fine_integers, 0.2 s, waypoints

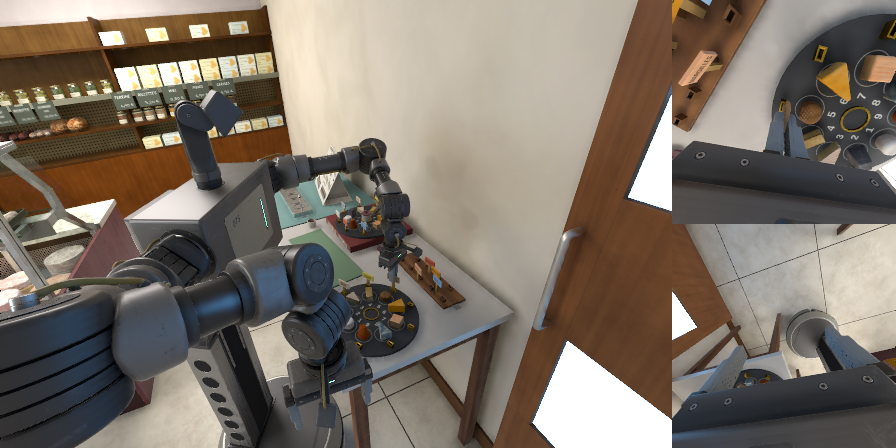R 410 -360 1141, 0 0 -100, -88 -47 0, 110. L 494 223 938, 0 0 -100, -51 -86 0, 4. Base. Camera 519 -637 1667, -21 84 -50, 98 18 -9
40988,-35951,114150,-26949,16114,-30,11000,49448,22301,93811,30266,-8328,14,397,0,0,0

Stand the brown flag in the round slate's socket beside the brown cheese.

41006,-35956,114144,-26947,16080,-2,11000,49461,22351,93118,30271,-8327,25,395,12,0,1
